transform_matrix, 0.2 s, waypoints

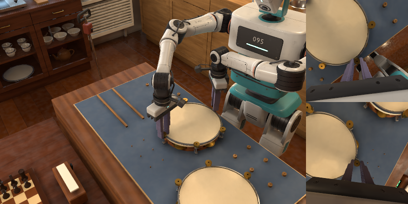R 603 -108 75, 0 0 -100, 100 4 0, 24. L 322 -61 77, 0 0 -100, -64 -77 0, 23. Base. Camera 1224 536 953, -52 -58 -62, -72 69 -5
right matrix: -0.038 0.999 0.001 0.603 0.999 0.038 -0.001 -0.108 -0.001 0.001 -1.000 0.075; gripper: 0.024
left matrix: 0.768 -0.640 0.000 0.322 -0.640 -0.768 0.000 -0.061 0.000 0.000 -1.000 0.077; gripper: 0.023
base: 0.000 0.000 0.000

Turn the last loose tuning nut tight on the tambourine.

right matrix: 0.419 0.908 0.001 0.603 0.908 -0.419 -0.002 -0.108 -0.001 0.001 -1.000 0.074; gripper: 0.019
left matrix: 0.394 -0.919 0.000 0.322 -0.919 -0.394 0.000 -0.060 0.000 0.000 -1.000 0.075; gripper: 0.019
